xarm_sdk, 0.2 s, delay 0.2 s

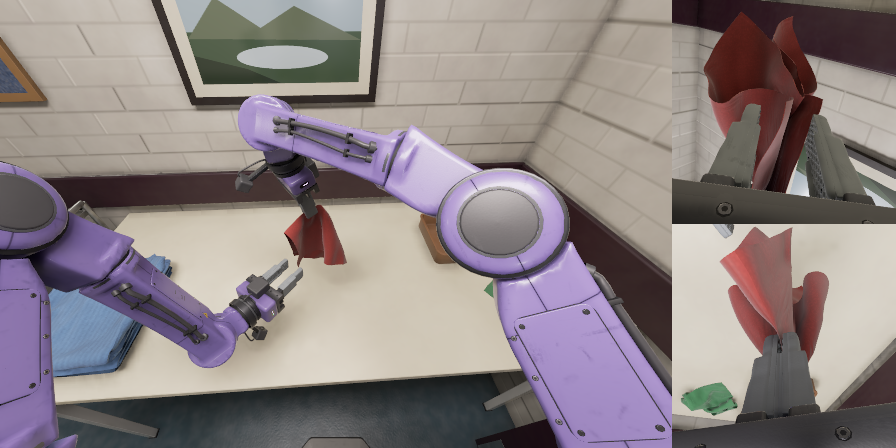R 549 61 346, 14 -22 -97, 83 56 0, 2. L 486 111 207, 82 -56 -9, 56 83 0, 38. Base. Head 0 43. Camera 133 0 692, 73 0 -68, 0 -100 0
right.set_servo_cartesian([549.0, 60.6, 346.0, -179.9, 15.1, 124.0])
right.set_gripper_position(18)
left.set_servo_cartesian([486.5, 111.0, 206.6, -177.6, 85.0, 148.2])
left.set_gripper_position(341)
base.move(0.0, 0.0, 0.0)
head.move(0.1, 43.1)

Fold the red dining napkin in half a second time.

right.set_servo_cartesian([548.8, 60.8, 346.1, -179.9, 15.1, 123.9])
right.set_gripper_position(0)
left.set_servo_cartesian([521.7, 90.3, 201.3, -178.0, 84.9, 147.8])
head.move(-0.1, 43.2)
